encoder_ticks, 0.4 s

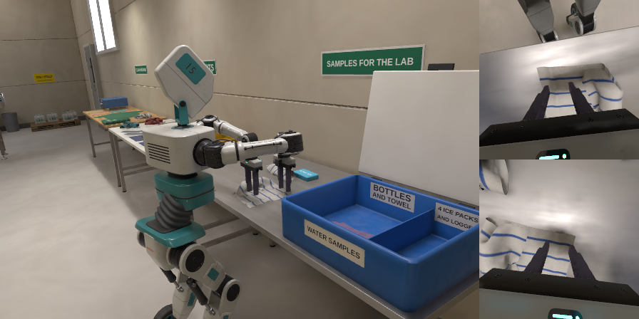R joints 95 41 -102 91 -85 82 65, 498 -218 37, -2 0 -100, -27 -96 0, 51. L joints 98 -15 -99 82 -81 81 -98, 332 -152 57, 0 1 -100, 24 97 1, 50. Torso joints 300. Base. Camera -794 -1277 687, 66 70 -28, 71 -70 -7
3128,2516,884,3086,1077,2977,2786,51,3164,1880,924,2985,1131,2968,931,50,300,0,0,2048

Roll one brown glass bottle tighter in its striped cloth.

3117,2522,879,3098,1058,2957,2794,51,3126,1845,895,2941,1107,2940,908,50,300,0,0,2048
